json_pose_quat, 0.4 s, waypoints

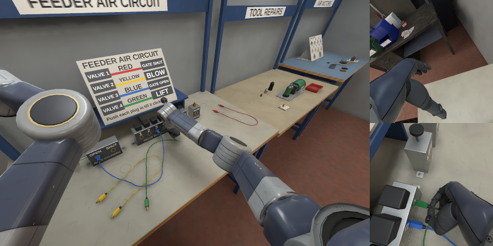R 734 -75 36, 33 50 -80, 25 -87 -43, 0, tips 18 39 106, 19 53 107, 6 45 62, -11 43 56, -22 42 51. L 488 449 333, 6 -1 -100, 58 -81 5, 96, tips 15 12 123, 21 -106 124, 4 -106 125, -13 -107 122, -28 -104 102. Base. Camera 120 -21 601, 75 -20 -63, -25 -97 0
{"right": {"position": [0.734, -0.075, 0.036], "rotation": [0.246, -0.946, -0.080, -0.194], "gripper": 0.000, "thumb": [0.018, 0.039, 0.106], "index": [0.019, 0.053, 0.107], "middle": [0.006, 0.045, 0.062], "ring": [-0.011, 0.043, 0.056], "little": [-0.022, 0.042, 0.051]}, "left": {"position": [0.488, 0.449, 0.333], "rotation": [0.015, 0.951, 0.306, 0.029], "gripper": 0.096, "thumb": [0.015, 0.012, 0.123], "index": [0.021, -0.106, 0.124], "middle": [0.004, -0.106, 0.125], "ring": [-0.013, -0.107, 0.122], "little": [-0.028, -0.104, 0.102]}, "base": [0.000, 0.000, 0.000]}

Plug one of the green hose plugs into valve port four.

{"right": {"position": [0.737, -0.074, 0.037], "rotation": [0.246, -0.947, -0.079, -0.193], "gripper": 0.010, "thumb": [0.017, 0.027, 0.108], "index": [0.017, 0.067, 0.108], "middle": [0.006, 0.045, 0.070], "ring": [-0.010, 0.041, 0.062], "little": [-0.021, 0.038, 0.057]}, "left": {"rotation": [0.015, 0.952, 0.306, 0.029]}, "base": [0.000, 0.000, -0.001]}
